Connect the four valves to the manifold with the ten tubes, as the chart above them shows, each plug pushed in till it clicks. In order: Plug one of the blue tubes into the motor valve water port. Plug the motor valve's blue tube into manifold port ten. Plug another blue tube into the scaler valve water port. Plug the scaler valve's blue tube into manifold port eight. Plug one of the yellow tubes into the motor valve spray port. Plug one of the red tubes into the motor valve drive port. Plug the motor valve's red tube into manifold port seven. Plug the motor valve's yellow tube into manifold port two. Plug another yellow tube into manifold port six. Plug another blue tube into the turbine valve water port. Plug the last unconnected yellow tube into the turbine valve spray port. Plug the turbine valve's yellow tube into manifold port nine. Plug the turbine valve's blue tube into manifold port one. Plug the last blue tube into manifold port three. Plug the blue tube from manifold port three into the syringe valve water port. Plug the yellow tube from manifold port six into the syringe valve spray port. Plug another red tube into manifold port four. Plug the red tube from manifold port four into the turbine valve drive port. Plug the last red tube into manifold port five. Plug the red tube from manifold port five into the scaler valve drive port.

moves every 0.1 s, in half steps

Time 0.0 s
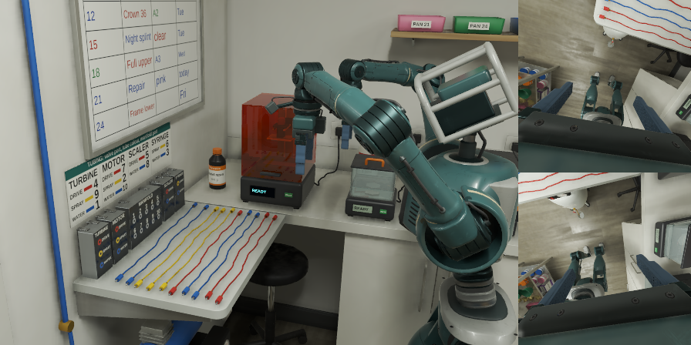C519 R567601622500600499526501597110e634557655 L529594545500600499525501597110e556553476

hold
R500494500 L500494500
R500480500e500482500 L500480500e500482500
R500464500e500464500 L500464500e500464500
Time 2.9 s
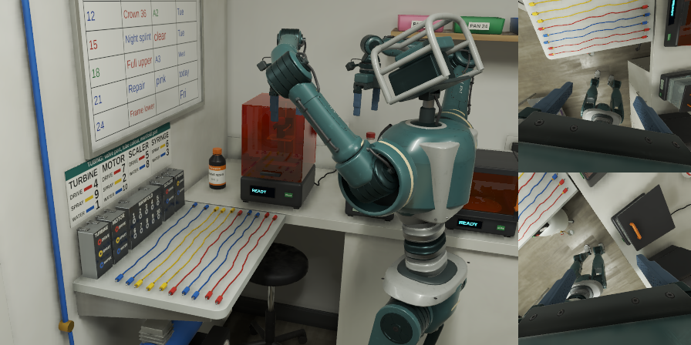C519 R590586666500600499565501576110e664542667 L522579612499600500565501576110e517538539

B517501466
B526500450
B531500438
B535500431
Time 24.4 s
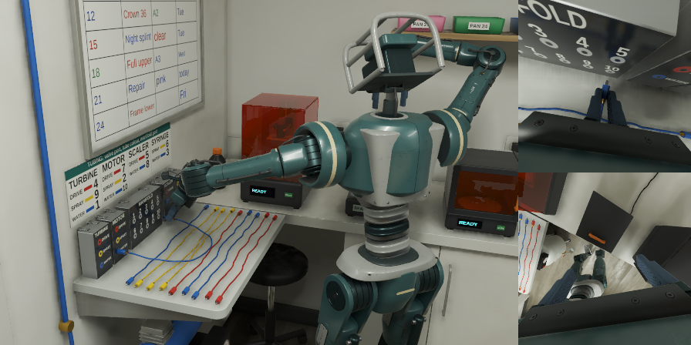C519 R615586690500600499591501542110e683542659 L425679656452586516529498596012e461615574

L499498502500500500500
hold
L500500500
L497500501
L491500504
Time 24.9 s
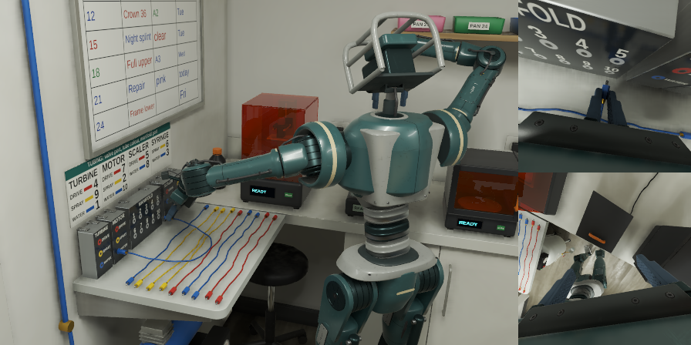C519 R615586689500600499591501542110e683542659 L424679656452586516529498596012e461615574

L483500509
L479500508
L480500506
L481498505
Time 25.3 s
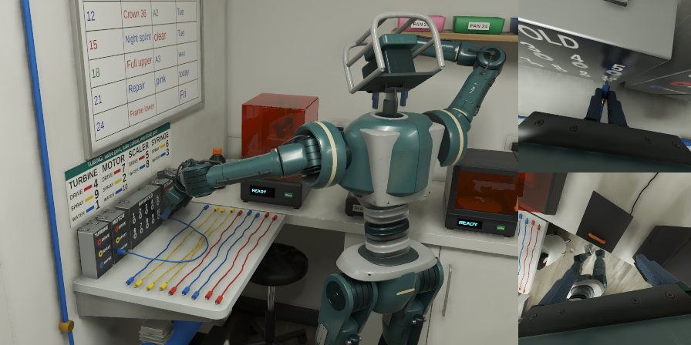C519 R615586690500600499591501542110e683542659 L421679658452586516529498596012e461615576

L480498506
L476498509501500503500
L473498510
L474498508
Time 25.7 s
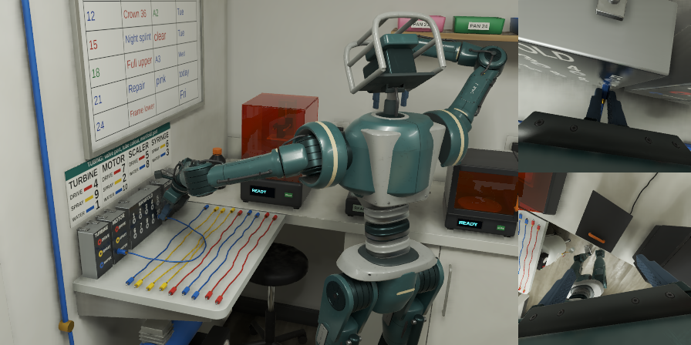C519 R615586689500600499591501542110e683542659 L419679658453587515529499596012e461616578

hold
hold
hold
L492498502
L503498499
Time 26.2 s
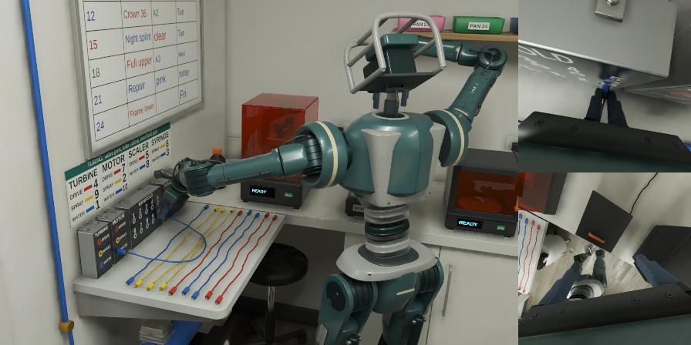C519 R615586689500600499591501542110e683542659 L419679658453587515530499596012e461616578

hold
L503498499
hold
hold
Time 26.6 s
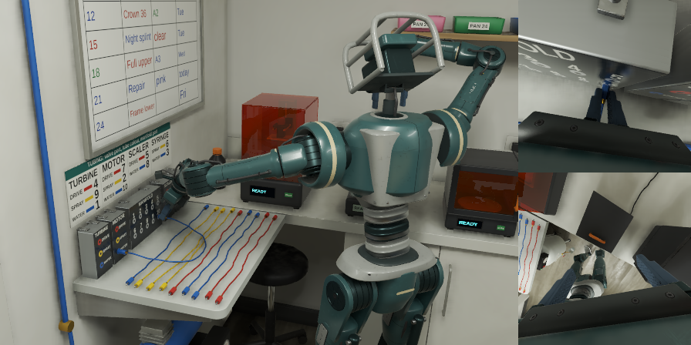C519 R614586690500600499591501542110e683542659 L419679658452586516529499596012e461616577

L503498499500500500510
hold
hold
hold
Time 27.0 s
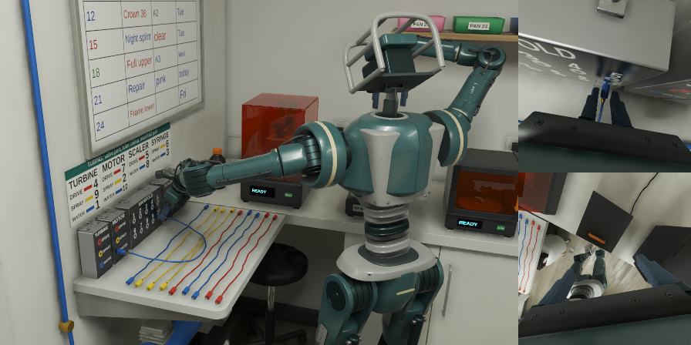C519 R615586689500600499591501542110e683542659 L419679658452586516530499596022e461616577

L503496499
L519478495500504500500
L535460496500512500500e494476475
L546462505500528500500e494474475
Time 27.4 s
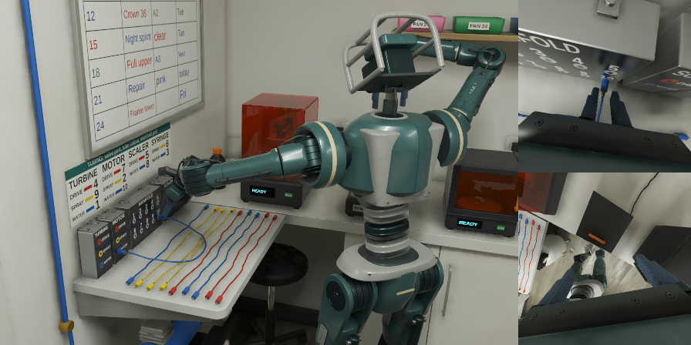C519 R615586690500600499591501542110e683542659 L423675658452586518533499594022e461613574

L549476520500544500500
L549488532500554500500
L545492537498556499500
L543494545498556499500
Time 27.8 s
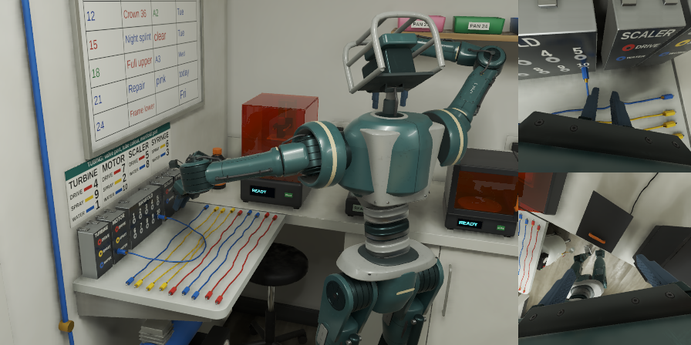C519 R615586689500600499591501542110e683542659 L432671662459586532560499580022e460611571

L540496550500556500500
L533498553500556500500
L527500556500556500500
L526500558501556498500
